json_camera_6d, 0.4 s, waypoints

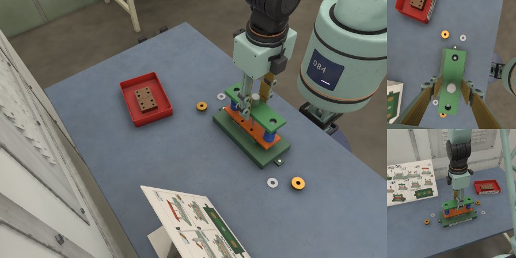R 173 -67 832, 6 59 81, 81 -50 31, 56. Base. Camera 790, -6 -58 -81
{"arm": {"position": [0.173, -0.067, 0.832], "rotation": [-0.584, -0.636, 0.505, 0.810, -0.500, 0.306], "gripper": 0.056}, "base": [0.000, 0.000, 0.000]}

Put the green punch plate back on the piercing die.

{"arm": {"position": [0.174, -0.063, 0.837], "rotation": [-0.583, -0.636, 0.505, 0.810, -0.500, 0.307], "gripper": 0.044}, "base": [0.000, 0.000, -0.001]}
